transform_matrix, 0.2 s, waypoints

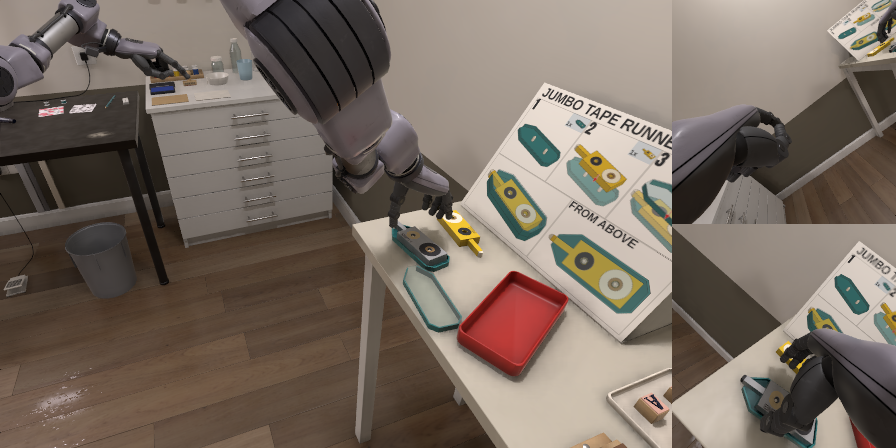R 251 -561 63, 5 6 -100, 73 -68 0, 76, tips 15 1 124, 25 92 125, 5 92 126, -15 93 122, -37 92 108. L 539 136 177, 18 -29 -94, -49 80 -34, 0, tips 33 -78 94, 26 -110 122, 5 -40 64, -11 -37 59, -27 -36 54. Base. Camera -448 -578 518, 79 19 -58, 24 -97 0
right matrix: 0.677 0.735 0.049 0.251 0.733 -0.678 0.056 -0.561 0.075 -0.002 -0.997 0.063; gripper: 0.076; thumb: 0.015 0.001 0.124; index: 0.025 0.092 0.125; middle: 0.005 0.092 0.126; ring: -0.015 0.093 0.122; little: -0.037 0.092 0.108
left matrix: -0.852 -0.492 0.176 0.539 -0.523 0.801 -0.292 0.136 0.003 -0.341 -0.940 0.177; gripper: 0.000; thumb: 0.033 -0.078 0.094; index: 0.026 -0.110 0.122; middle: 0.005 -0.040 0.064; ring: -0.011 -0.037 0.059; little: -0.027 -0.036 0.054
base: 0.000 0.000 0.000

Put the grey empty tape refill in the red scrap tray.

right matrix: 0.713 0.698 0.060 0.228 0.696 -0.716 0.050 -0.579 0.078 0.006 -0.997 0.060; little: -0.037 0.091 0.109
left matrix: -0.852 -0.492 0.177 0.539 -0.523 0.801 -0.291 0.137 0.001 -0.341 -0.940 0.177; thumb: 0.032 -0.078 0.094; ring: -0.011 -0.038 0.059
